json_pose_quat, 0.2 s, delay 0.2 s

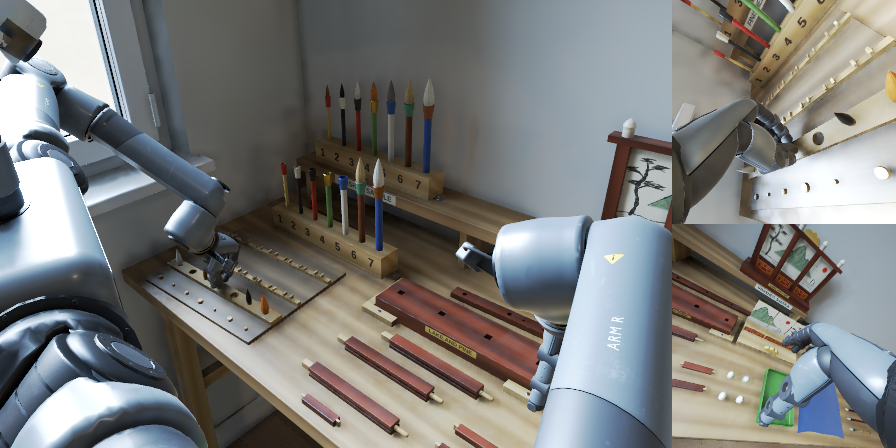R 538 -280 262, 0 0 -100, 100 0 0, 96, tips 17 -13 122, 29 106 123, 6 107 125, -18 107 121. L 351 442 41, -19 26 -95, -82 -58 0, 11, tips 17 -31 124, 25 -61 125, 6 -58 125, -13 -40 67. Base. Camera 113 -542 711, 41 77 -49, 87 -49 -5
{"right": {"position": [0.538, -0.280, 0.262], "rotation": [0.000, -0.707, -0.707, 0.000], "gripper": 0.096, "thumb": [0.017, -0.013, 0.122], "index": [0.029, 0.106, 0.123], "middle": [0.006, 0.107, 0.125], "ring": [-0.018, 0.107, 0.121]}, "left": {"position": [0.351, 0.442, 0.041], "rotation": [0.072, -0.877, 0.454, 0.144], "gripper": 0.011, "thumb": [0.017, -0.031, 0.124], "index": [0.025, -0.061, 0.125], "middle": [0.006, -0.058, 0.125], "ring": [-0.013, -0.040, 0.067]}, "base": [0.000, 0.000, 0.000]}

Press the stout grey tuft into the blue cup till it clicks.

{"right": {"position": [0.538, -0.279, 0.262]}, "left": {"position": [0.351, 0.442, 0.043], "gripper": 0.000, "thumb": [0.018, -0.046, 0.119], "index": [0.024, -0.053, 0.123], "middle": [0.006, -0.053, 0.123], "ring": [-0.013, -0.040, 0.062]}}
